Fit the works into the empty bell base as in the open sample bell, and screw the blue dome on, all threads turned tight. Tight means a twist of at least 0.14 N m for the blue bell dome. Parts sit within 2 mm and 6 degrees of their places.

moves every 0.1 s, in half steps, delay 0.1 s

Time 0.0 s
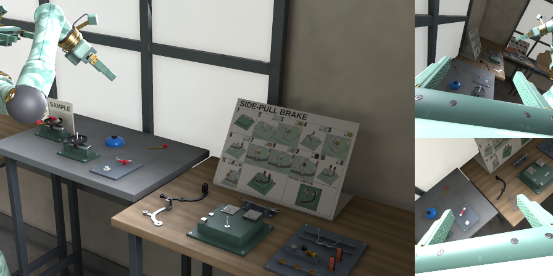C522 R428604632562573528544496410110e392602555 L337603747589507455456488411110e230642762

hold
B500498501
B499492504
R501500499 B498484509
B497477513
B496470517
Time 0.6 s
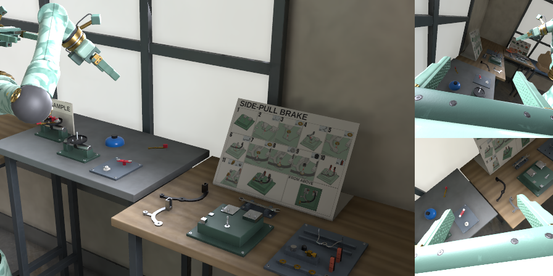C522 R431604632562573529546496411110e396602554 L338603744590506457458488410110e231642758

L500498497 B495463521
B495458523
B495455525
B495453527
B494451528
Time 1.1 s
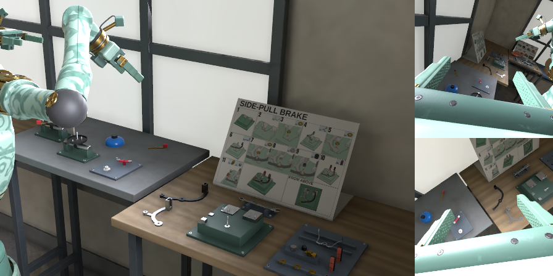C522 R450604628559573535554496416110e423602548 L347603731594507466466488407110e238642734

B494451527
B495453526
B495456524
B495461522
B496466519
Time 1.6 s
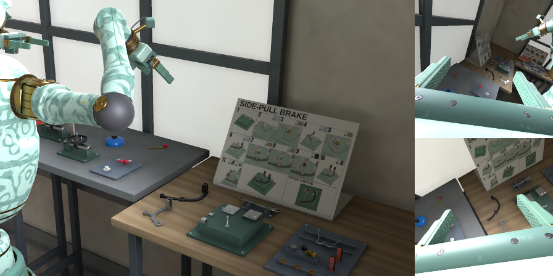C522 R467604627555573540561496421110e445602545 L355603721596507474475488404110e246642716

B497472515
B497480511
B498488507
hold
hold
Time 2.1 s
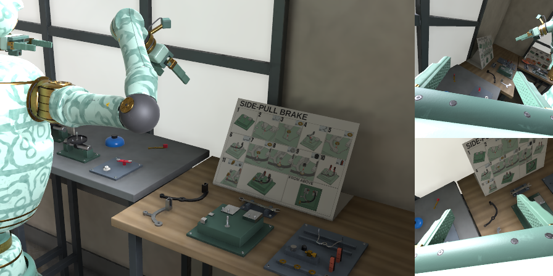C522 R476604627553573542565496424110e460602544 L360603715597507478479488403110e252642704

hold
hold
R500502500500498500460
R496512517492492497460
R494522535483484496460
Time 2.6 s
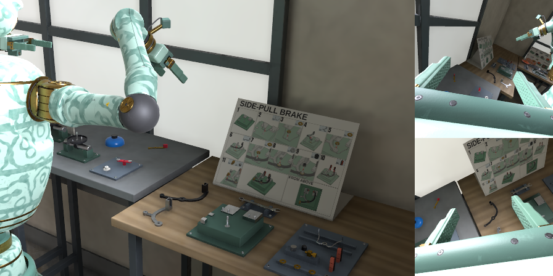C522 R476605627553573542566496425077e460602544 L360603715597507478479488403110e252642704

R495530548479476495480
R495534551476474495500
R494534552476472495500
R492534553478470493500e547532587
R495538551478472493500e555574610
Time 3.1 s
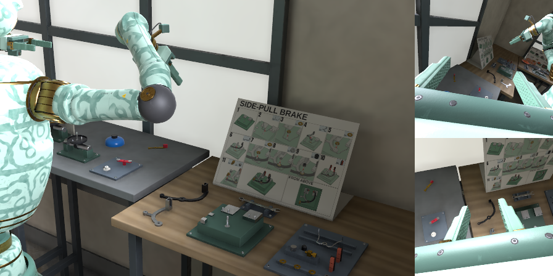C522 R474613641548580537580478445050e469601557 L360603716597507478479488403110e252642704

R495540551478472496500e543574609
R492538553479472498500e525544583
R491534552479470495500e513516561
R491536549478470496500e509504549
R492538551479470498500e507500543
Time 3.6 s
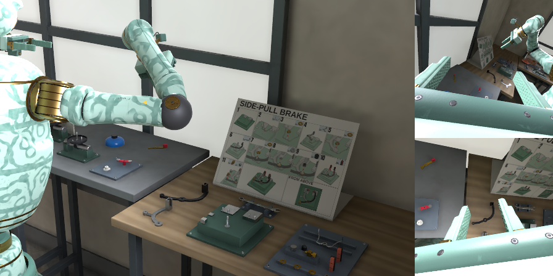C522 R472625656541586531591465479050e479614584 L360603715597507478479488403110e252642704

R494538552482468498500e504502543
R492536551482468498500e504504540
R494536549483468499500e501498540
R492536551483468499500e500494541
R492538551483468499500e500492538
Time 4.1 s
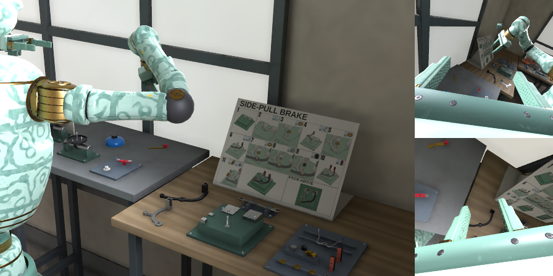C522 R470634669534590526592462510050e479614593 L360603716597507478479488403110e252642704

R494538549484468501500e498496537
R494538549484468501500
R492538548484466501500
R492540548486466502500
R492540548487466501500
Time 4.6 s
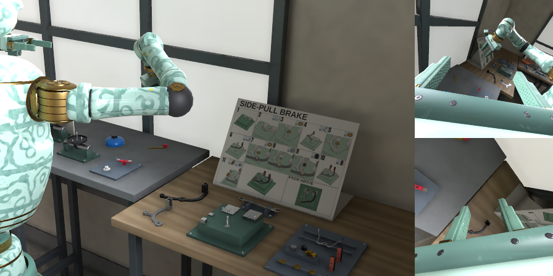C522 R468645683527594520584467544050e479614605 L360603716597507478479488403110e252642704

R492540548489466502500
R492540548487466504500
R494542546487466504500
R494542546489466502500
R492544545490466504500
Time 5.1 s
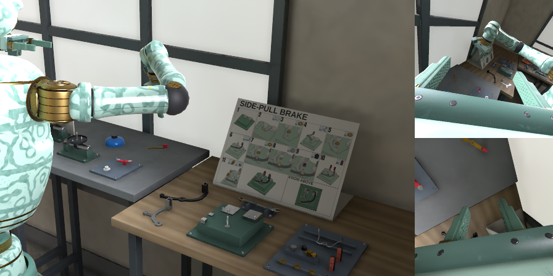C522 R467657696519597514565477572050e476617618 L360603716597507478479488403110e252642704

R492542545490466504500
R494544544490466504500
R494544544491464505500
R493546542491464505500
R493548542491466505500
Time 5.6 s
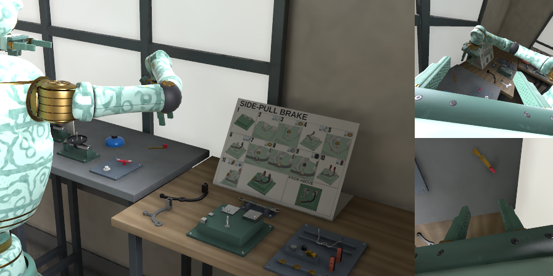C522 R465669709511599508538488592050e470620631 L360603716597507478479488403110e252642704

R493550539493466507500
R494550535494466508500
R496554531494466508500
R495556527494466508500
R495550518495470507500
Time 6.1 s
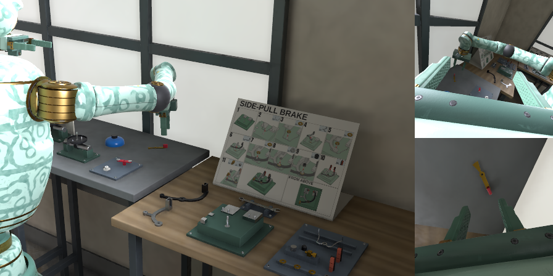C522 R463683718503600502507498600050e461624643 L360603716597507478479488403110e252642704

R497540508498476504500
R500522503500488503500
R500508500
R499500499500500500500
R499498499
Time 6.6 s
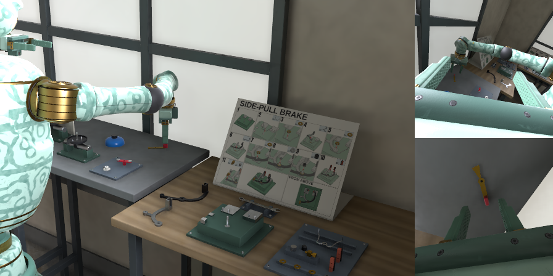C522 R463690720500600500492500600050e456627649 L360603716597507478479488403110e252642704

R500500500500500500468
R501518504500498500500
R501536507
R501536504501498499500
R500528500
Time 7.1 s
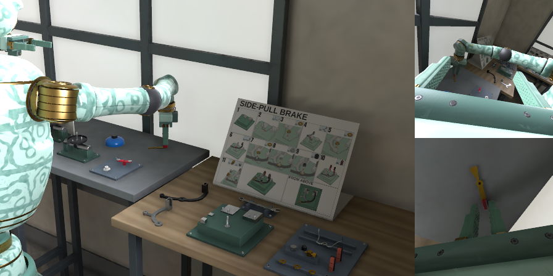C522 R463695722500600500491500600018e453629650 L360603716597507478479488403110e252642704

R500514497
hold
R500500500
R500500500500500500482
hold
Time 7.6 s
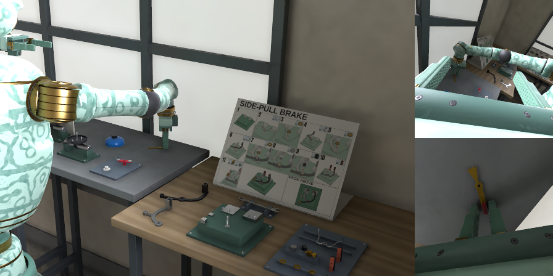C522 R463698722500600500491500600015e453631650 L360603716597507478479488403110e252642704

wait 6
R501498499
hold
hold
R499498499
hold
R500494500
R500478500
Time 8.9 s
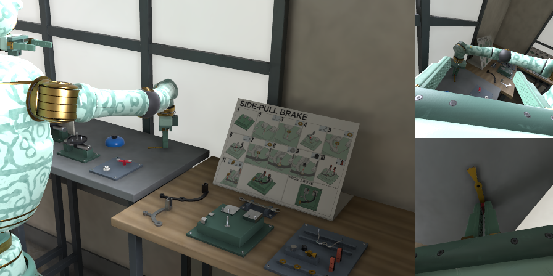C522 R463698721500600500491500600006e453631650 L360603716597507478479488403110e252642704

R497462500500502500500
R490458495500516500500e513488491
R479464492499530501500e513494485
R469472490499536501500
R465476489500536500500
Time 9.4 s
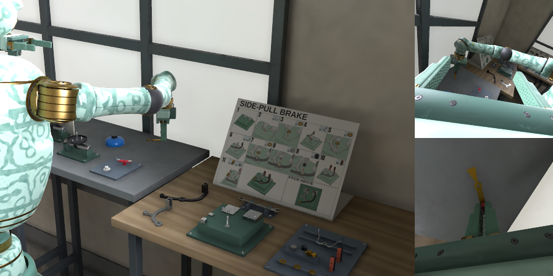C522 R461690721500600500502500600006e455628648 L360603716597507478479488403110e252642704

R461480487500536500500
R461482487499536501500
R461484487499536501500
R461484487499538501500
R461486487499538501500
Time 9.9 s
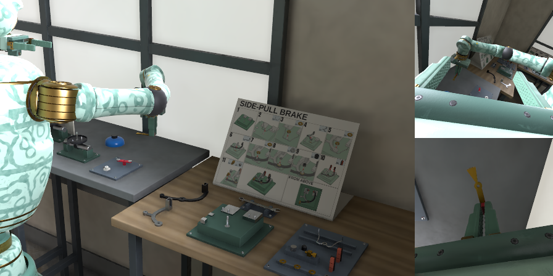C522 R451685718500600500536499593006e459628645 L360603716597507478479488403110e252642704

R460486486499536501500
R458486487500536500500
R459486488499538499500e496512501
R458488487499538501500e496508501
R458488487499536501500e499496501
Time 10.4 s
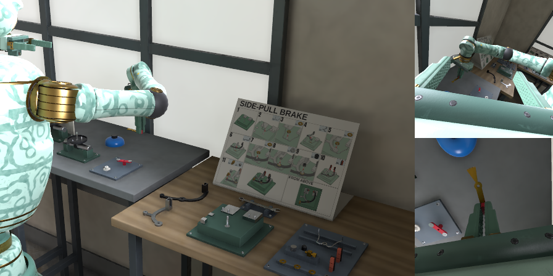C522 R440681714501600500567499574006e459630644 L360603716597507478479488403110e252642704

R460488486499536501500e500496503
R460490486500536500500
R461490487500536500500
R459488488499538501500e495494507
R458488487499538501500
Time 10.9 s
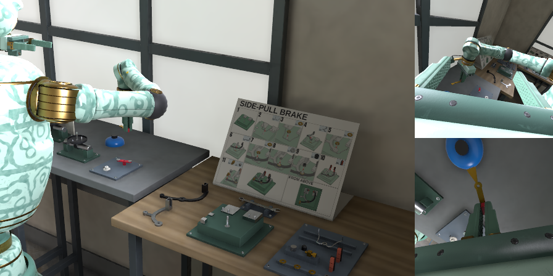C522 R429678711500600500588500547006e459630645 L360603716597507478479488403110e252642704

R458490487499536499500
R458490487500536500500e493496510
R458490487499538501500e494494508
R460490486499538501500e491496511
R460490486500536500500e491496511
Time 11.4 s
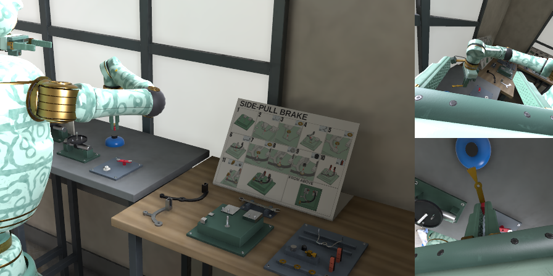C522 R417676708500600500599500513006e457629647 L360603716597507478479488403110e252642704

R458490487500536500500e488498511
R458492487500536500500e487502512
R458494487499538501500e487500512
R458494487499538501500e487498515
R458492487499536499500
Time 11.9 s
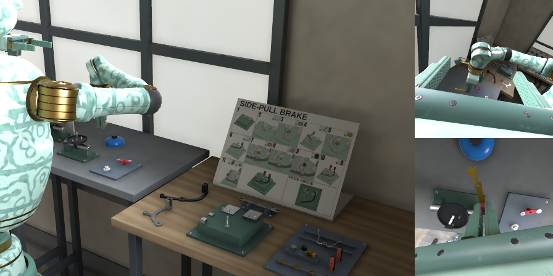C522 R406674704500600500597500478006e454629650 L360603716597507478479488403110e252642704

R460492486499536499500
R458492487499536501500e484498512
R458494487499536501500e484496512
R458494487500536500500e484496515
R460496486500538500500e481502515
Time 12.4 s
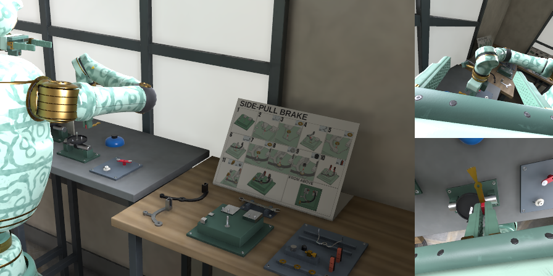C522 R395672701500600500584500446006e449628654 L360603716597507478479488403110e252642704

R458496487500538500500e479500516
R458496487500536500500e479494516
R457498485500536500500e477500516
R458498487499538501500e475502515
R458502487499538501500e475502515
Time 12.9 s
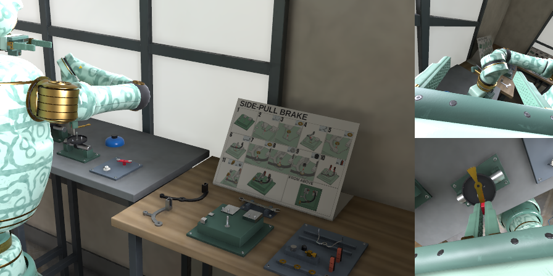C522 R383671697500600500560500420006e444628658 L360603716597507478479488403110e252642704

R461506487500536500500e475506515
R468512489500532500500e480508510
R476514492500526500500e486506505
R487508495500514500500e493502504
hold
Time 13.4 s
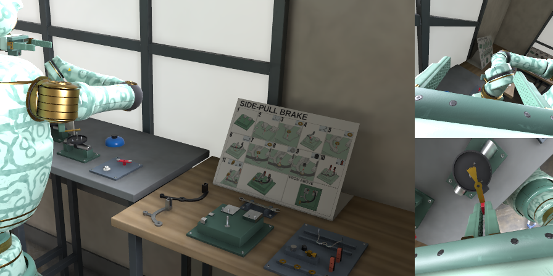C522 R374674694500600500532500405006e438629661 L360603716597507478479488403110e252642704

hold
R501498499500500500500
R501500499
R503504497
R504508496500498500500
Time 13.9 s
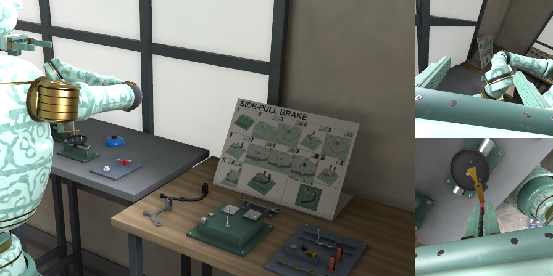C522 R374674694500600500530500405006e438629661 L360603716597507478479488403110e252642704

R503518497
R501526499500498500500
R499526499
R499522499
R500516500
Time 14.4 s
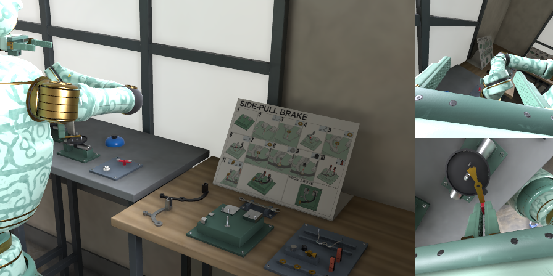C522 R374680694500600500532500405006e438633660 L360603716597507478479488403110e252642704

R501512499e501500499
hold
R500502500
hold
hold
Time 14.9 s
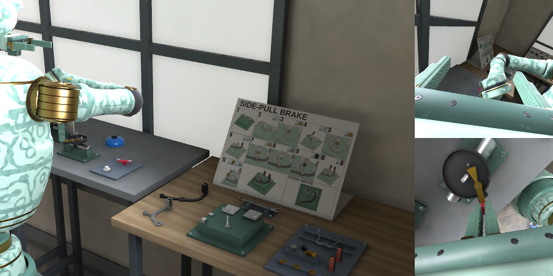C522 R374682694500600500531500405006e438633660 L360603716597507478479488403110e252642704

R500504500
R500508500
hold
R500500500500500500510
R500500500500500500508
hold
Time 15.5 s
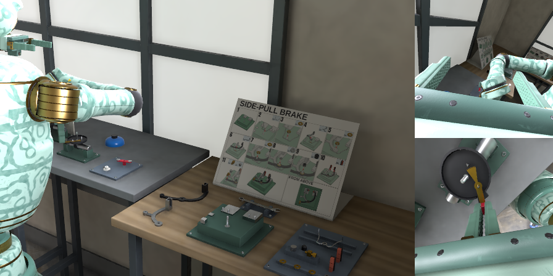C522 R374683694500600500531500405011e438634660 L360603716597507478479488403110e252642704

hold
hold
hold
R501478499
R501460499
R500454497501492501500
